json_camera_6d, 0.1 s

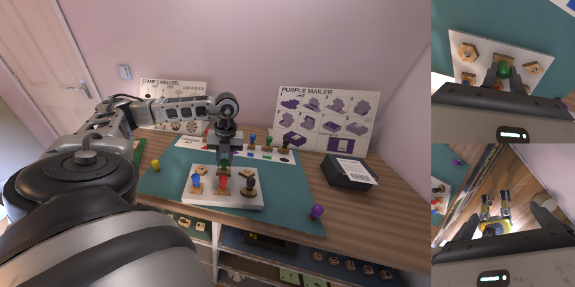R 303 63 -8, 0 82 57, 64 44 -63, 110. L 30 68 510, 0 82 58, 100 4 -7, 26. Base. Head 50 35. Camera 441, 0 -82 -57
{"right": {"position": [0.303, 0.063, -0.008], "rotation": [0.765, -0.369, 0.528, 0.644, 0.439, -0.627], "gripper": 0.110}, "left": {"position": [0.030, 0.068, 0.510], "rotation": [0.079, -0.575, 0.814, 0.997, 0.043, -0.067], "gripper": 0.026}, "base": [0.000, 0.000, 0.000], "head": [0.871, 0.611]}

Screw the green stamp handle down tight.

{"right": {"position": [0.303, 0.063, -0.008], "rotation": [0.765, -0.369, 0.528, 0.644, 0.439, -0.627], "gripper": 0.110}, "left": {"position": [0.030, 0.068, 0.509], "rotation": [0.393, -0.530, 0.751, 0.920, 0.226, -0.321], "gripper": 0.017}, "base": [0.000, 0.000, 0.000], "head": [0.870, 0.611]}
